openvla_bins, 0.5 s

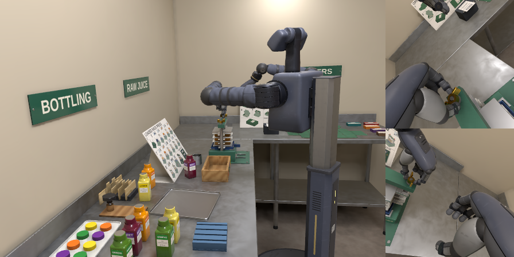R 352 -195 2007, 5 98 21, -90 -5 43, 52, tips 15 13 124, 21 80 125, 4 80 125, -13 81 122, -27 83 109. L 201 -85 1966, 4 98 21, -34 21 -91, 7, tips 17 -31 124, 16 -62 125, 7 -45 63, -11 -43 56, -22 -42 51. Base. Camera 1414, -5 -98 -21

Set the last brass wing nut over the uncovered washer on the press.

128 128 128 128 128 128 139 128 128 128 128 128 128 128 128 128 128 128 128 128 128 128 128 128 128 128 128 128 38 128 132 128 127 124 128 128 128 130 128 129 130 128 129 129 128 128 128
